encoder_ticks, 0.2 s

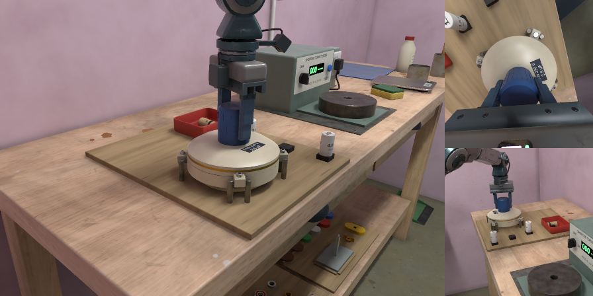R joints 16 46 51 79 -36 72 -18, 632 142 111, 1 0 -100, -82 57 0, 57. Torso joints 496. Camera 393 718 334, 38 -84 -39, -91 -42 2
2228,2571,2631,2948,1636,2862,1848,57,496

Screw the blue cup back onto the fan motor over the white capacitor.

2191,2545,2554,2942,1700,2845,2125,47,496
